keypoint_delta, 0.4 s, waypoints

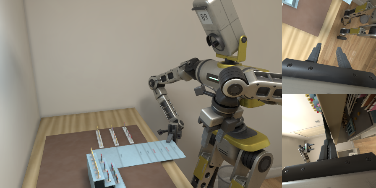R 126 596 1128, -35 0 -94, 0 100 0, 1. L 204 351 670, -9 94 34, 90 -7 43, 44. Base. Camera 605, -1 29 96, 100 2 0

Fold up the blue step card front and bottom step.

R499461500504484500499475499 L500500501 B499500500
